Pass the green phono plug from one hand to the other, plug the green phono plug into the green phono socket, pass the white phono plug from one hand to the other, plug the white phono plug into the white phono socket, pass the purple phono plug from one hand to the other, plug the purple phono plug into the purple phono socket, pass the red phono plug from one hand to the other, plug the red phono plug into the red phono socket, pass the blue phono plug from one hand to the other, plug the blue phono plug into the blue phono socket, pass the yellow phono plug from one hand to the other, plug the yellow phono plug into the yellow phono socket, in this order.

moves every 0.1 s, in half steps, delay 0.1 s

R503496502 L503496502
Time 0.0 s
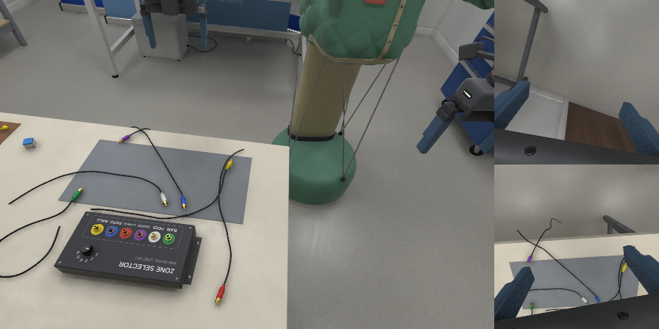C549 R463580411500600500600500504110e440488531 L598584334500600500600500505110e713549383

Re484524488
R500498503e473546492
Re468560495 L500498503
Re468564493
Re470562489
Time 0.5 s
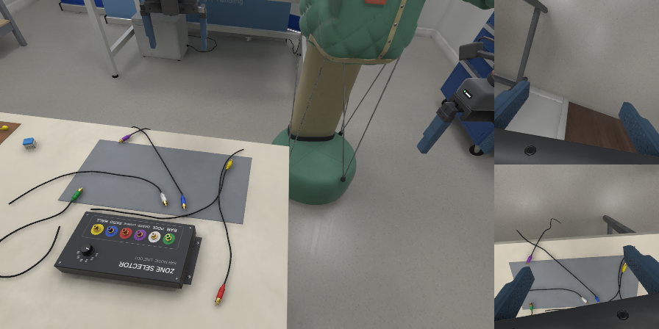C549 R463581411501600500600499504110e437494532 L597584334500600500600500505110e713549383

Re471562488
Re473562489
Re474562487
Re477560484
Re480554484
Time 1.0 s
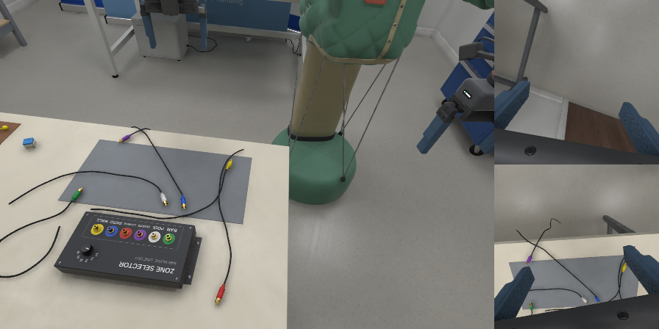C549 R463580411500600500600500504110e430511533 L598584334500600500600500505110e713549383

Re481554485
Re482552484
Re484552482
Re485548483
Re486548482
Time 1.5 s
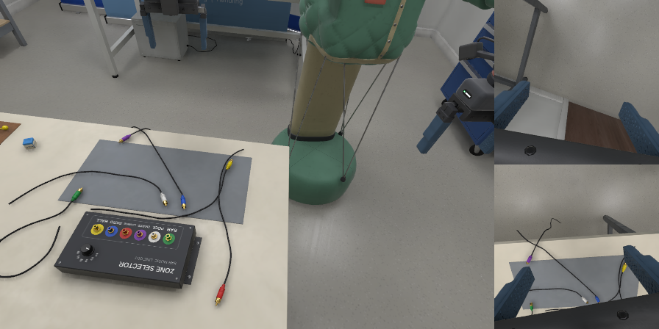C549 R463581411500600500600500504110e427521533 L598584334500600500600500505110e713549383

Re487544485
Re488544483
Re489542481
Re491536483
Re492536481
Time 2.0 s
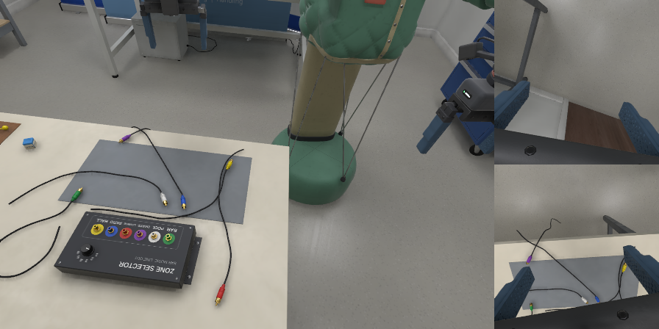C549 R463581411500600500600500505110e425532532 L598584334500600500600500505110e713549383

Re492536481
Re492534484
Re494532482
Re495528481
Re495528481
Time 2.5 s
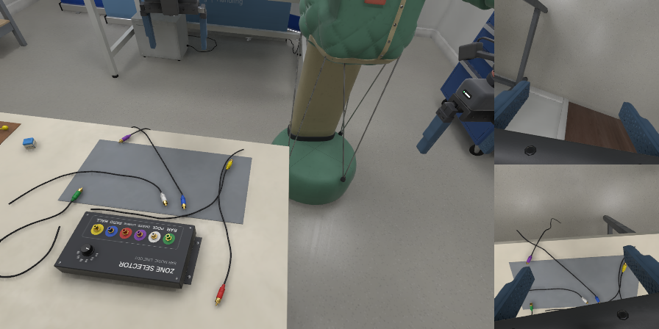C549 R463581411500600500600500505110e424540531 L598584334500600500600500505110e713549383

Re494530485
Re495528484
hold
hold
hold
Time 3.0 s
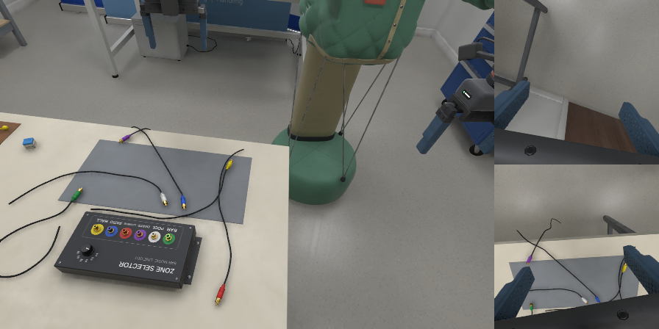C549 R463581411500600500600500505110e423546529 L598584334500600500600500505110e713549383

hold
R490506487500502500460 L498504503500488500460
R475518467500504500460 L491512505500474500460
R457534441500506500460 L481528508500452500460
R442546422499508502460 L473542509500432500460
R435552414499508502460 L469550511500420500460
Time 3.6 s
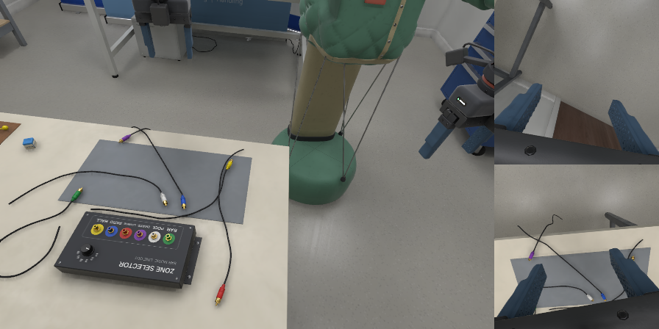C549 R457585403501600500600499502069e422546524 L595587335500600500597500525072e711551382

R433552410499508502477 L466550514497414500460
R433552410499508502500 L465550516497410500477
R434552413499510502500 L466552514499410502500
R435552411499510502500 L466552514500410500500
R433554410499508502500 L466552514500412500500
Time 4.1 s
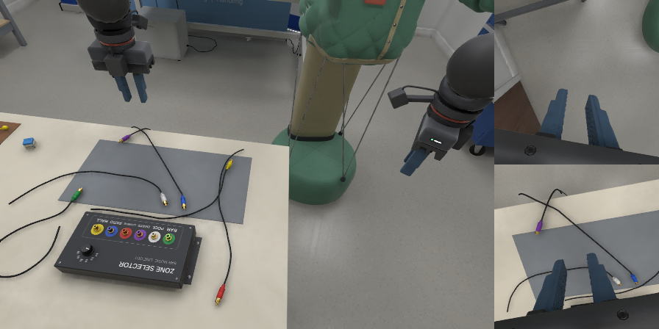C549 R439600379501600501600499493026e421550505 L585602338500600500549500587024e704559381

R433554410499508502500 L467550513499416502500
R432552411498510503500 L470542512499424502500
R433550410498510503500e518526395 L480530510500444500500
R433550410497508500500e525526390 L488518506500464500500
R433550410499508502500e532528381 L495506503499482502500
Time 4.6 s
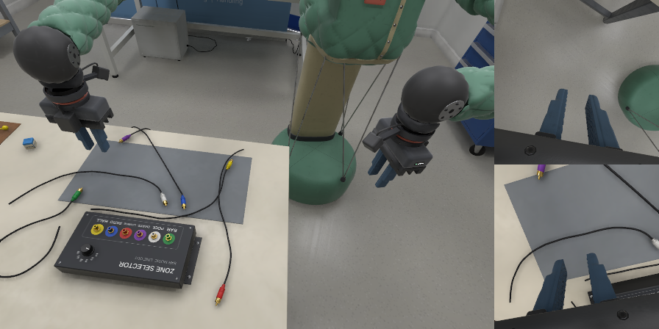C549 R420616354501600501599499485026e424556481 L577615340501600500479500598024e697567380

R437550415498508503500
R452536435498506503500
R468522457498506503500 L502496504
R485506480
L502496504
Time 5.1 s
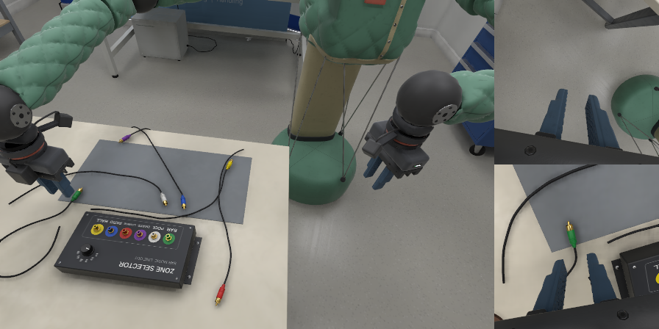C549 R405629334501600501598500478026e431562459 L576617341500600500471500596024e696568380

R500494503
hold
R502496501500500500500
L502498501
L503496502
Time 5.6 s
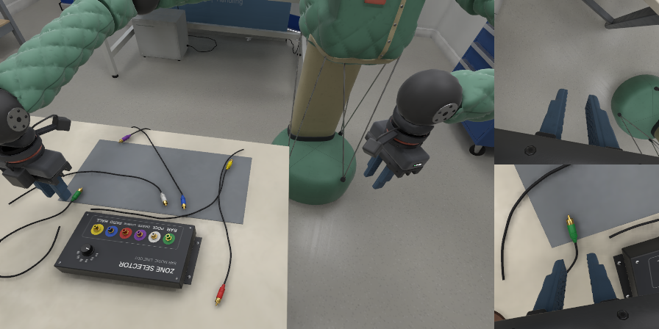C549 R404629333500600500598500478026e431562458 L576616341500600500471500596024e697568381

L505494504
hold
R503496502
hold
hold
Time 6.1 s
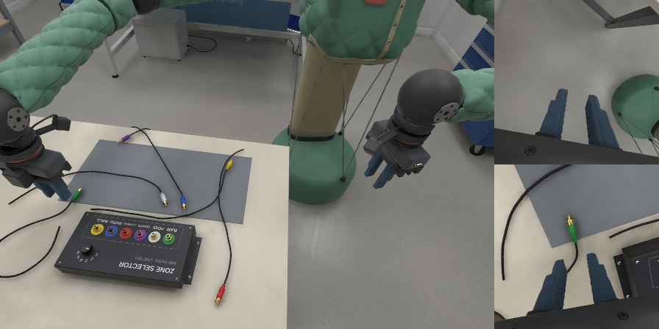C549 R404629333500600500598500478026e431562458 L576616341500600500472500596024e697568381

R502514501 L500496503
R502532501
R502540501
R504538501
R504528501
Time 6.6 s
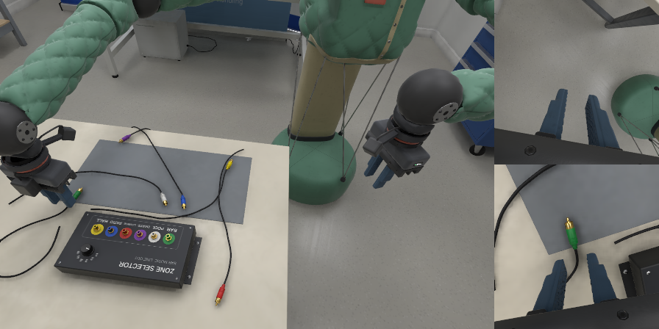C549 R404637333500600500598500478026e432564457 L576616341500600500472500596024e697567381

R503514502
R502504504
hold
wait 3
R503494502
R505490504
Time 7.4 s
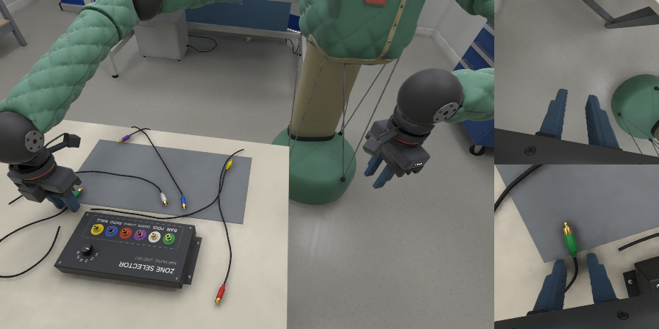C549 R404641333500600500598500478026e432566457 L576616341500600500472500596024e697567381

hold
hold
hold
R502496501500500500474
hold
hold
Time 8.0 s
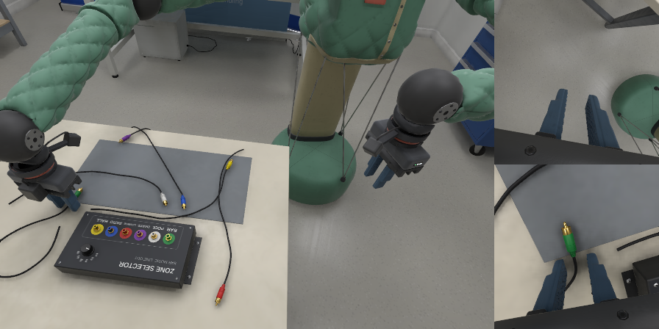C549 R405640333500600500598500478016e432565457 L576616341500600500472500596024e697567381

hold
R503492502
R503486502
R500476503
R500456503
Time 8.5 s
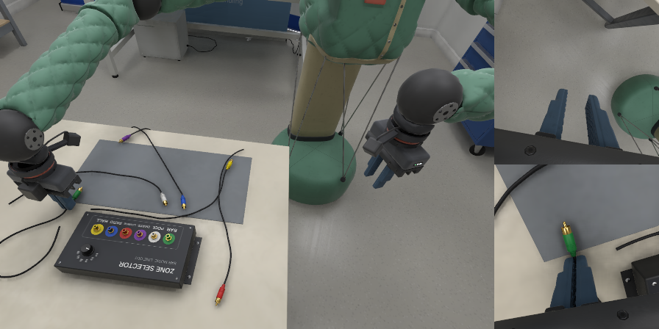C549 R405639333500600500598500478002e432565458 L576616341500600500472500596024e697567381

R502440501
R503430502e506484482
R503426502
R512426501500504500500
R528440504500508500500
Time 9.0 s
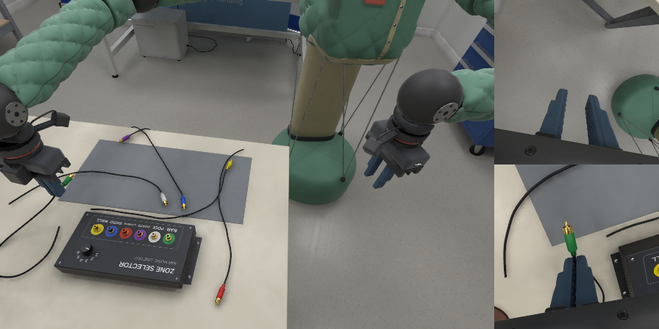C549 R405624333500600500598500478002e431561459 L576616341500600500472500596024e697568381

R553456503500516500500
R578474505500522500500
R598486505500528500500
R605492506501532498500
R610496505501532498500e507504485
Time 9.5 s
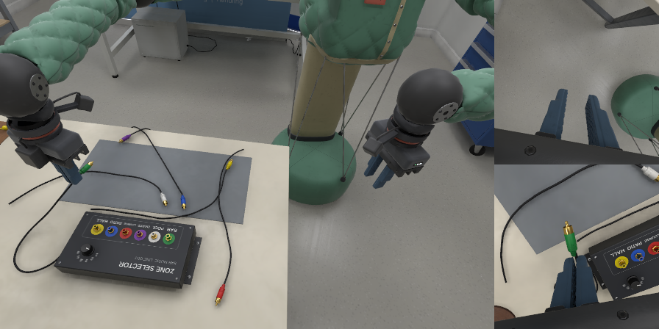C549 R421615334499600500592501462002e430559462 L576616341500600500472500596024e697568381

R612496503498534499500e508504481
R610494505498534499500e508504481
R611496508501532498500
R612494506501532498500
R612496503501534498500 L502496501
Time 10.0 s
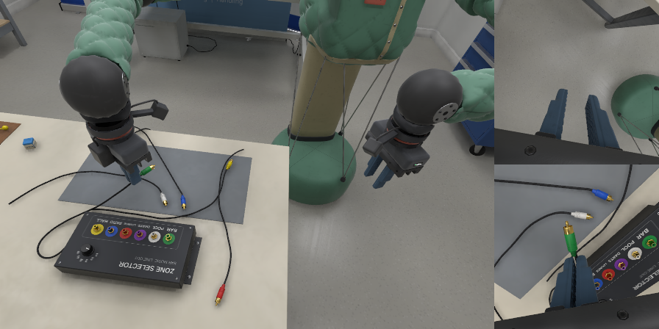C549 R454615335499600500574501432002e430559460 L576616341500600500472500596024e697568380

R613496505500534500500
R609496507500532500500
R609496507498532499500e520506455
R610496505498534499500
R608498505500534500500
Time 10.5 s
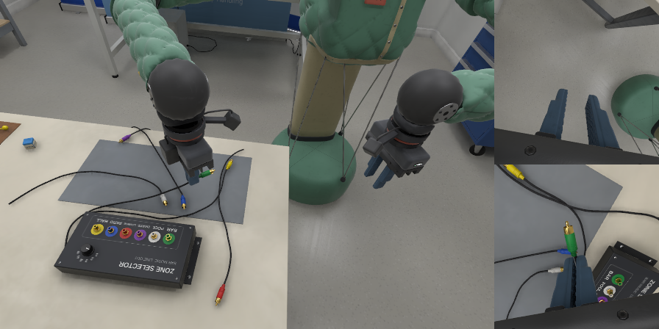C549 R480615336499600500552500415002e433561454 L576616341500600500472500596024e697568380

R598506505501530498500
R576520503500522497500
R553536503498514499500
R526552503500508500500
R510562503e511518483
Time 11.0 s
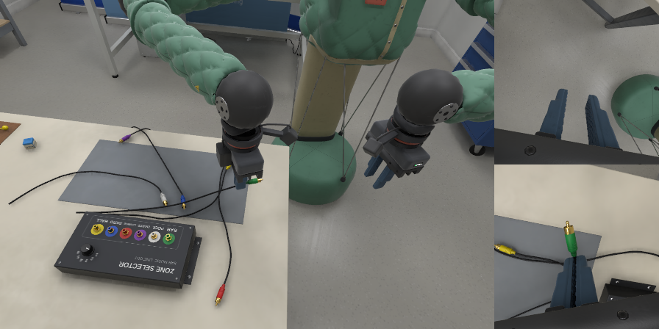C549 R503620336500600500530500404002e437564445 L576616341500600500472500596024e696568380

R503562502
R500558503
R500546503
R500534503
R502518501
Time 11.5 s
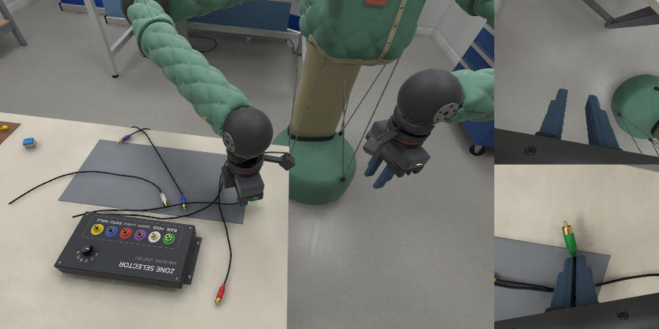C549 R504636336500600500529500404002e438568444 L576616341500600500471500596024e696568380

R502506501
R502500501
hold
hold
hold
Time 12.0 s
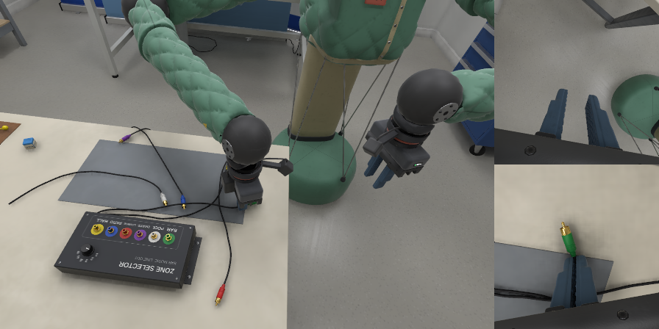C549 R504639336500600500529500404002e439569444 L576616341500600500472500596024e696568380

hold
hold
hold
hold
hold
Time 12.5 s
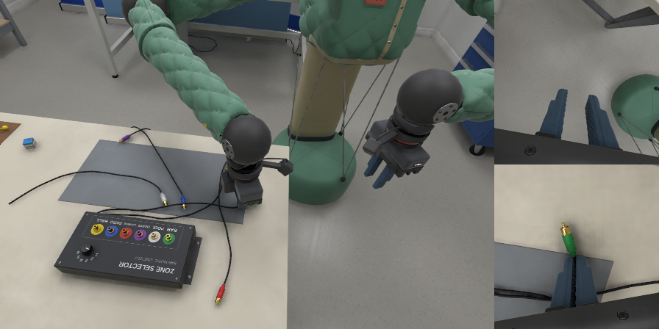C549 R504639336500600500529500404002e439569444 L576616341500600500472500596024e696568380

R503496502500500500516 L502496501500500500503
hold
hold
R500496503
L502498504500500500503
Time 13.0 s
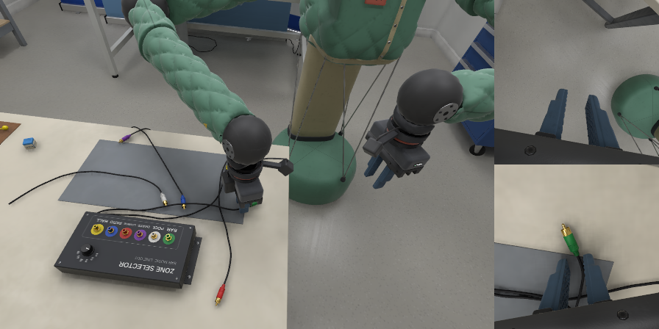C549 R504639336500600500529500404018e439569444 L576616341500600500472500596027e696568380

R502486501
R502472501
R500454503494490501500 L502496501
R496444505489476504500
R490448510480454510500
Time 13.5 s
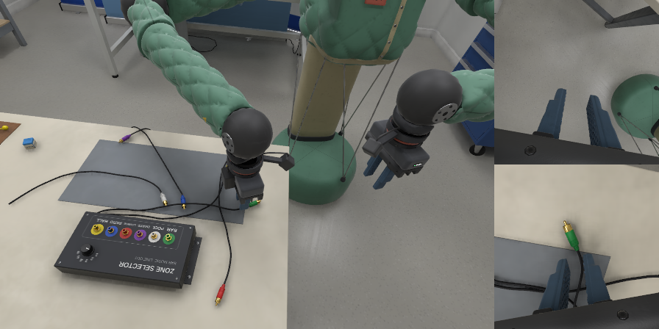C549 R504634336500600499532499405018e438568445 L576616341500600500472500596027e696568380

R487462510468430515500e479480540
R483470512464418523500
R483472512464416530500
R485474513464416536500 L489500501
R485474513467418543500 L470504502
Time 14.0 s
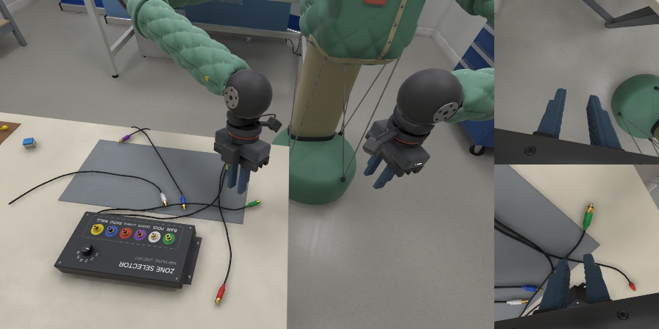C549 R500624339493595469583488445018e431562459 L576616341500600500471500596027e696568380

R482472514468422551500 L439510500500498500500
R482470514467426555500 L407516499
R483470515469428562500 L385520501500498500500
R485470516471434566500 L378522501
R485468516471440573500 L376522500497498500500
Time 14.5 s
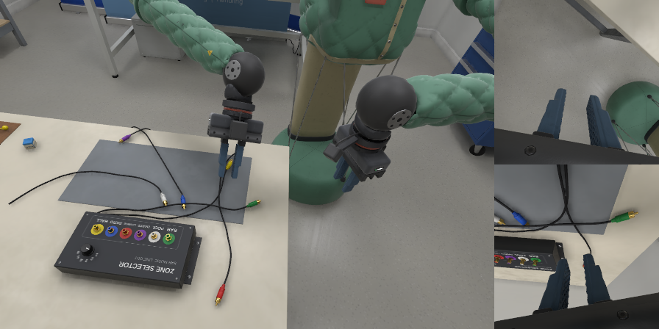C549 R494617342486572432592535519018e424559480 L553621340501600501470499595027e670569380

R485468516471444576500 L376520500497496500500e359516522
R486466517472450582500 L378520501
R486464517473458583500 L386520500499498502500
R485466519474464589500 L409514500
R485466519473470590500 L440508502497498500500
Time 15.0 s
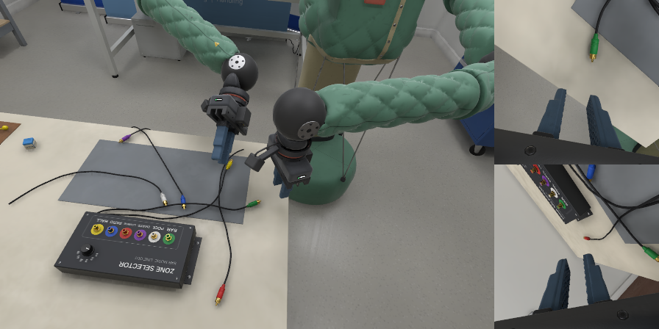C549 R490610346483542411535587535018e423557490 L523627340501600501468499595027e642571385

R487466520474478589500 L472502501
R487466520475484590500
R489472517481492574500
R493480512485496552500
R498488506491498528500
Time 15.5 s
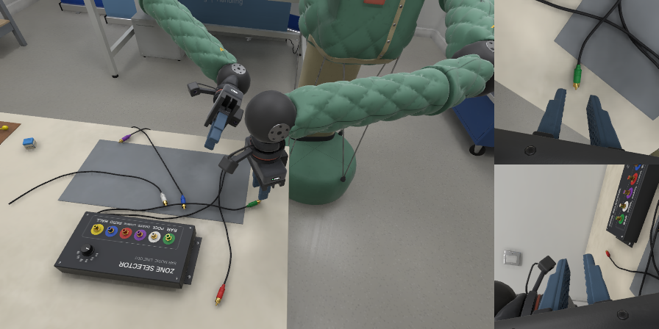C549 R486602351481507402454588515018e422555497 L514629340501600500467500594027e632570388

L500496503
R500496503
hold
hold
hold
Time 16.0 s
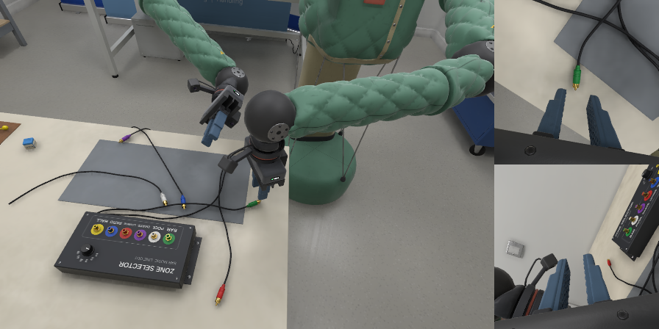C549 R485601352482500402443582511018e422555498 L514629340501600500467500594027e632570388

hold
L503496502
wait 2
L502514501499492502500
L502532501499484502500
R502496501 L502542501502484501500
L500540503502486501500
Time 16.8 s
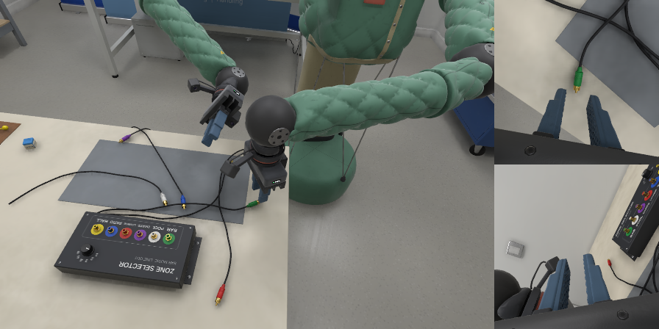C549 R485601352482500402444582511018e422555498 L514634340500600500460500592027e632574388

L500530503
L503518502
L503506502
hold
hold
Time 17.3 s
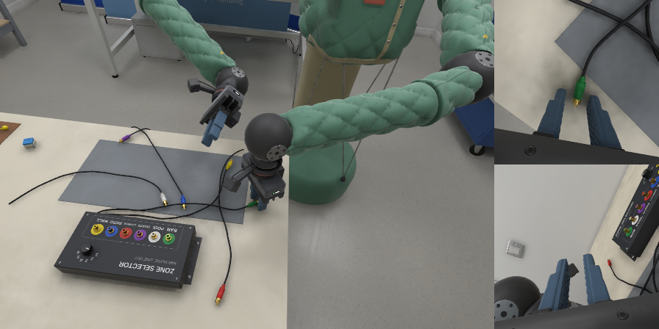C549 R485601352482500402444582511018e422555498 L514640340500600501456499590027e632577389

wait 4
L500494503
hold
hold
hold
R503496502500500500506 L503498502498498499473
hold
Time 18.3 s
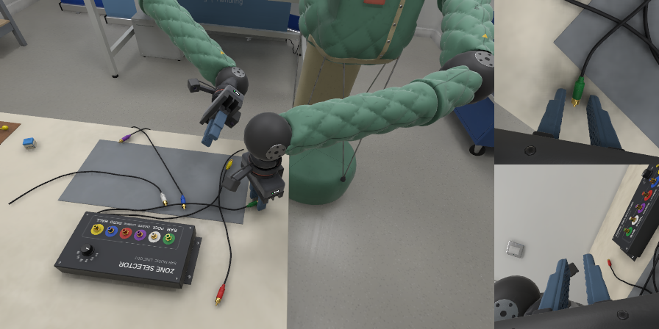C549 R485601352482500402444582511018e422555498 L514640340500600500456500590027e631577389

R502496501 L502496501500500500500
hold
hold
hold
L502490504
L502482504
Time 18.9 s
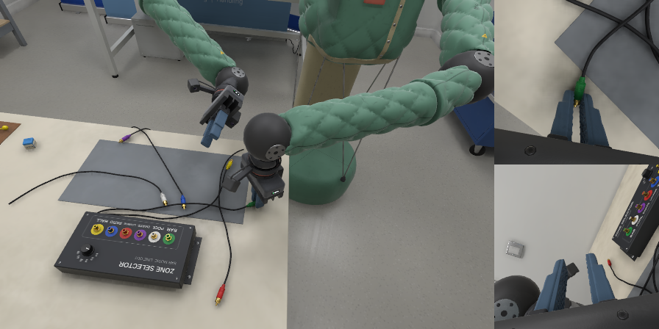C549 R485601352482500402444582511024e422555498 L514640340500600500455500590010e631576389

L502466501499504504500
L498448499501510511500
R508496499 L494432495501522521500
R521496493 L489424491503534532500
R539498482 L484420485500544543500e529514492
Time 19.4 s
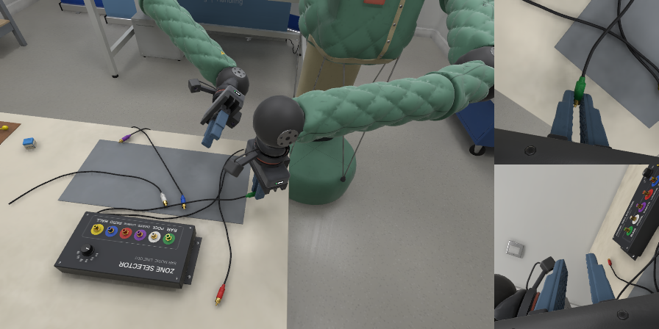C549 R486601351482500402444582511024e422555497 L512628339489599501467495594010e635573387

R561500471 L480426480497546546500e524526498
R568500462e514532414 L479428471493546548500
R562500457 L476432469490542548500
R548496459 L481444472489532540500
R525498474 L488462483492522527500
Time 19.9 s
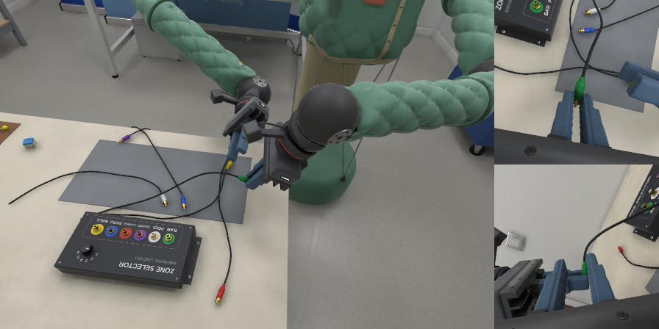C549 R501602341482500402444582511024e424562481 L506609331451587509510496599010e645577385

R507496488 L492478494496512515500
L497488500498504506500
hold
hold
R502496501 L503496502
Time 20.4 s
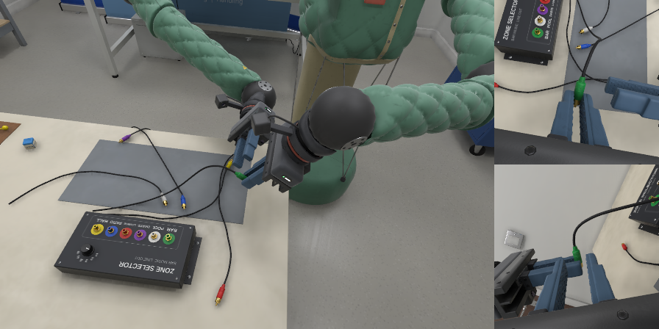C549 R503602338482500402444582511024e426564476 L505605329444582510518500598010e646579385

R502496501
hold
R501496496498500499500
R498496483
R498494470
R496494464
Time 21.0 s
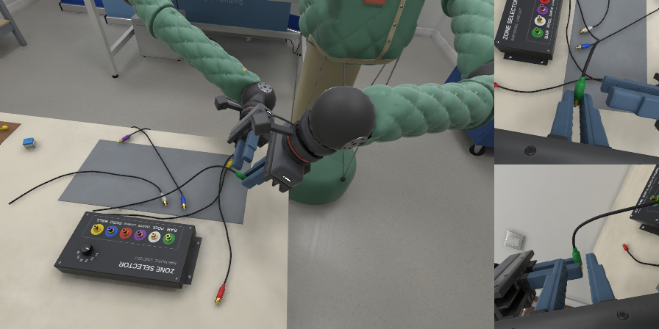C549 R502602335482500402444582510024e426564473 L505605329444582510518500598010e646579385

R496496466
R497496478
R499494489
R501494498
L500496503
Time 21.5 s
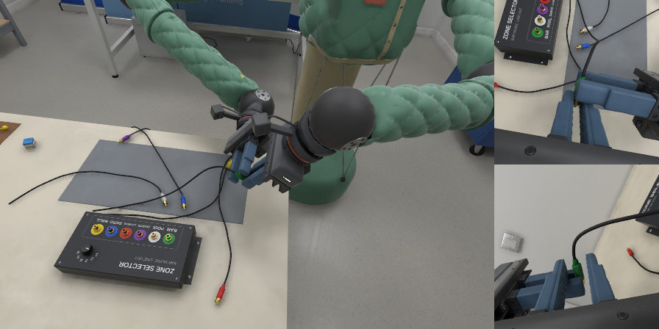C549 R501602329482500402444582510024e427565470 L505605329444582510518500598010e646579385

hold
hold
L503496502
hold
R502496501500500500476
hold
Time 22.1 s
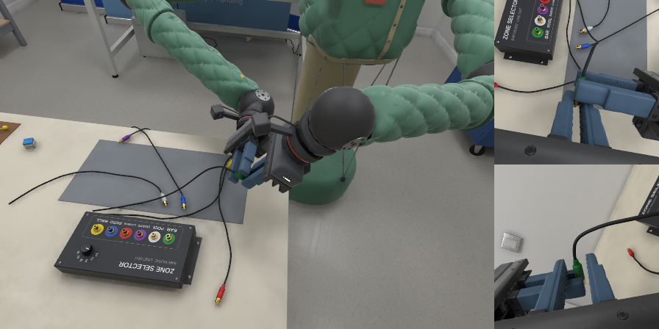C549 R501601328482500402444582510024e427565470 L505605329444582510518500598010e646579385

hold
hold
R503496502
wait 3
L502496501499500502516
hold
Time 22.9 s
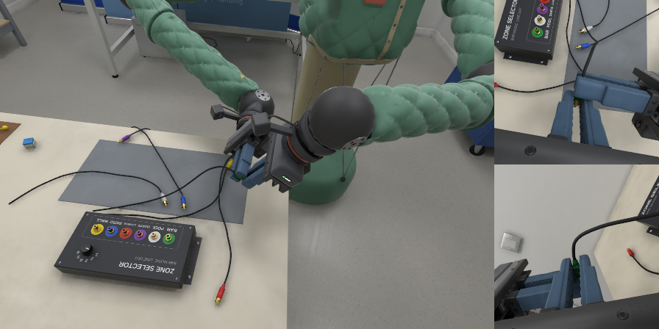C549 R501602328482500402444582510009e427565470 L505605329444582510518500598010e646579385

hold
hold
L506496502
L516498502
L535498497
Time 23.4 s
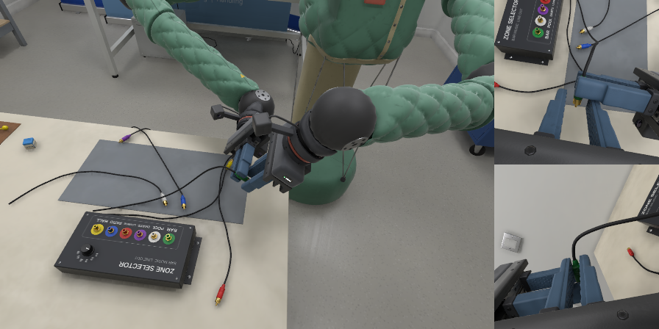C549 R501602328482500402444582510009e427565470 L506605329444582510518500598026e646579385

L561498490
R496496499501500506500 L579496486
R482498494502500517500 L591496485
R458502485506500535500 L577494489
R432508477510500556500 L556496493
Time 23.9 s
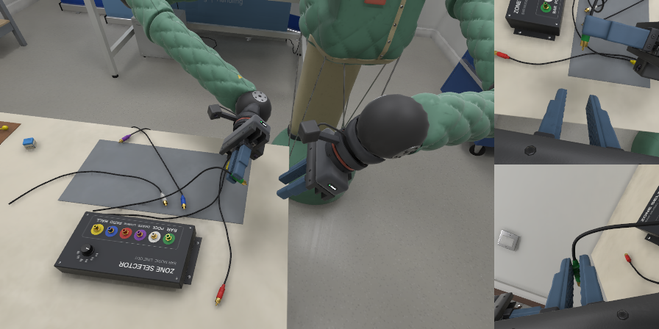C549 R496602326482500402433573512009e427564472 L526605325443582510518501598026e665582382

R412510469513500571500 L530496498
R401510464516500581500
R407514463514500577500e501494496
R419520464511500567500e504498485 L503498502
R443528466509502547500
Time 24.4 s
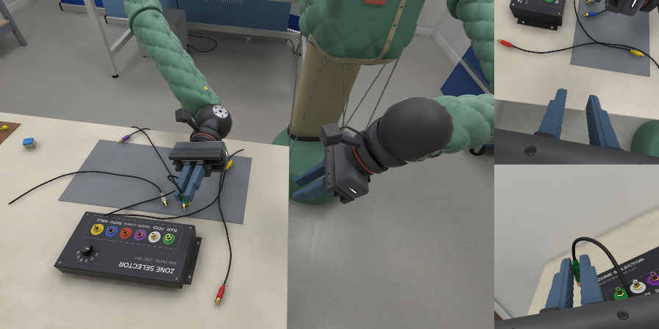C549 R472607316482499402402513517009e426562475 L529605325444582510518500598026e669583382

R467540467506502525500 L503496502
R485544471503500512500
R495536481 L503496502
R499526492
R503514500
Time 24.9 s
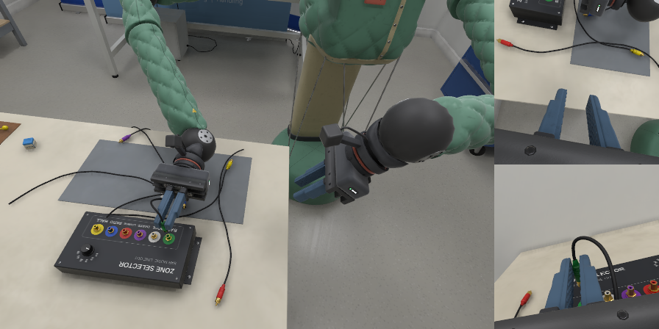C549 R466617309482500402402500518009e428565469 L530605325444582510518500598026e669583382

hold
R500498503 L502496501
hold
R502496501
hold
R503496502
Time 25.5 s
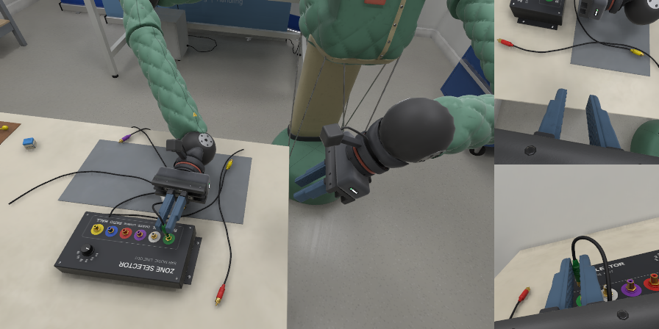C549 R467619309482500402402500518009e428566468 L530605325444582510518500598026e669583382

R503500502498502499500
R502504501
R502506501
R503508502
R503510502
